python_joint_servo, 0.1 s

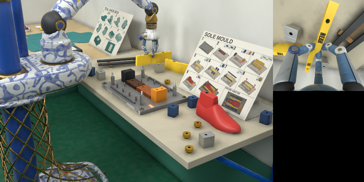R joints -13 52 -14 79 15 50 -80, 618 46 899, 1 1 -100, 26 96 2, 12, tips 0 -17 146, 11 7 145, -10 6 144. Torso joints 591. Base. Camera -428 -1516 1487, 47 79 -40, 85 -52 -1
arm.servo_j([-0.225, 0.912, -0.239, 1.378, 0.262, 0.869, -1.398])
arm.gripper.move(0.012)
arm.move_thumb(0.000, -0.017, 0.146)
arm.move_index(0.011, 0.007, 0.145)
arm.move_middle(-0.010, 0.006, 0.144)
torso.move(0.591)
base.move(0.000, 0.000, 0.000)

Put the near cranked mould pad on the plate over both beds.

arm.servo_j([-0.249, 0.841, -0.281, 1.379, 0.273, 0.945, -1.397])
arm.gripper.move(0.000)
arm.move_thumb(0.000, -0.005, 0.140)
arm.move_index(0.004, -0.003, 0.139)
arm.move_middle(-0.004, -0.003, 0.139)
